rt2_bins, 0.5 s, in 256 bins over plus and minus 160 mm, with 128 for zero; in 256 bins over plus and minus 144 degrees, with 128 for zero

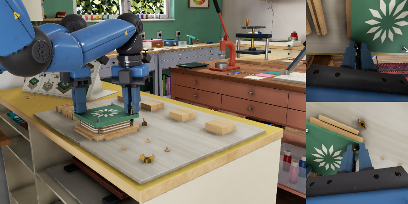R 561 -56 923, 1 0 -100, 54 -84 0, 14. L 454 53 922, 0 0 -100, -16 -99 0, 14. Base. Camera 78 -758 1163, 60 76 -25, 78 -63 -2

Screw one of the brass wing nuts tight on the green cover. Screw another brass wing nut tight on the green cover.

0 129 128 128 128 128 127 147 128 128 128 128 128 127 147 128 128 128
